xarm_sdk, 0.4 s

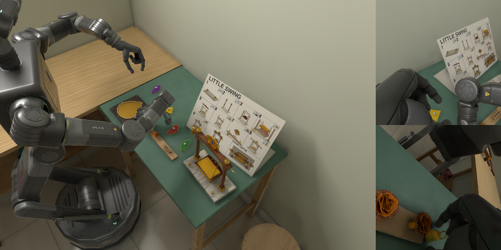R 399 24 17, 1 34 -94, -100 1 0, 20, tips 15 22 124, 15 71 126, 6 43 75, -10 40 66, -21 39 60. L 418 95 314, -1 -57 -82, -100 3 -1, 16, tips 15 -25 125, 15 -69 125, 6 -43 74, -10 -40 66, -22 -39 59. Base. Camera 257 -896 1110, 24 59 -77, 92 -38 0
right.set_servo_cartesian([399.4, 23.7, 17.3, -179.9, 19.7, -90.5])
right.set_gripper_position(175)
right.move_thumb(15.0, 22.4, 124.2)
right.move_index(15.1, 71.0, 125.6)
right.move_middle(6.2, 43.4, 74.5)
right.move_ring(-9.6, 40.3, 65.9)
right.move_little(-21.4, 39.3, 59.6)
left.set_servo_cartesian([418.2, 95.0, 313.8, -179.5, -34.6, -92.1])
left.set_gripper_position(146)
left.move_thumb(15.1, -24.7, 124.5)
left.move_index(15.0, -69.3, 125.4)
left.move_middle(6.5, -43.2, 74.2)
left.move_ring(-9.8, -40.3, 65.9)
left.move_little(-21.6, -39.1, 59.0)
base.move(0.0, 0.0, 0.0)

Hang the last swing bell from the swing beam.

right.set_servo_cartesian([399.2, 23.8, 17.5, -179.8, 19.7, -90.5])
right.set_gripper_position(103)
right.move_thumb(15.0, 27.4, 124.2)
right.move_index(15.1, 65.0, 125.6)
right.move_middle(6.1, 43.4, 74.6)
right.move_ring(-9.8, 40.4, 65.6)
right.move_little(-21.0, 38.5, 59.2)
left.set_servo_cartesian([418.3, 95.0, 313.8, -179.5, -34.6, -92.1])
left.set_gripper_position(144)
left.move_thumb(15.0, -24.4, 124.5)
left.move_index(14.7, -69.6, 125.1)
left.move_middle(6.4, -43.3, 74.4)
left.move_little(-21.3, -39.0, 58.7)
base.move(0.1, -0.1, 0.0)
